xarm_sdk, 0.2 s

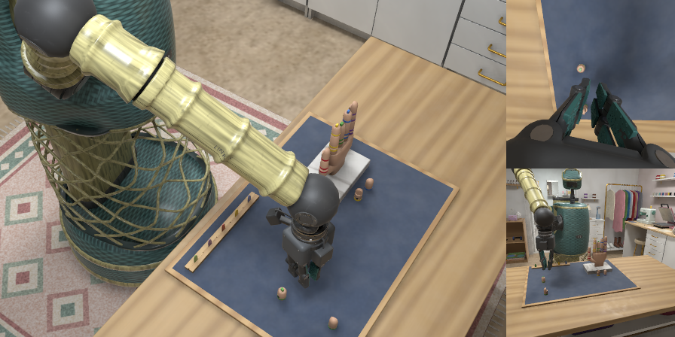R 758 -419 118, 1 -1 -100, 44 90 0, 14. Camera 911 -982 1168, -26 56 -79, 90 43 1
arm.set_servo_cartesian([757.7, -419.1, 118.2, 179.9, 0.9, 153.8])
arm.set_gripper_position(106)

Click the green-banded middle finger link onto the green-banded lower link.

arm.set_servo_cartesian([746.2, -443.0, 90.2, 180.4, 1.1, 152.6])
